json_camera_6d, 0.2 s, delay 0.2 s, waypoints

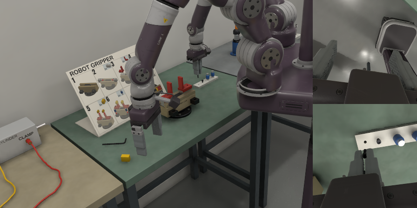R 207 -162 1687, 11 87 48, 75 -38 53, 8. L -19 108 982, 12 87 47, 42 -48 77, 94. Base. Camera 764, -12 -87 -47
{"right": {"position": [0.207, -0.162, 1.687], "rotation": [-0.649, -0.303, 0.698, 0.753, -0.384, 0.534], "gripper": 0.008}, "left": {"position": [-0.019, 0.108, 0.982], "rotation": [-0.898, -0.109, 0.426, 0.423, -0.476, 0.771], "gripper": 0.094}, "base": [0.000, 0.000, 0.000]}

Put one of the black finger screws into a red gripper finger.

{"right": {"position": [0.164, -0.163, 1.615], "rotation": [-0.649, -0.304, 0.697, 0.753, -0.384, 0.534], "gripper": 0.000}, "left": {"position": [-0.018, 0.107, 0.982], "rotation": [-0.898, -0.110, 0.425, 0.423, -0.476, 0.771], "gripper": 0.094}, "base": [0.000, 0.000, 0.001]}
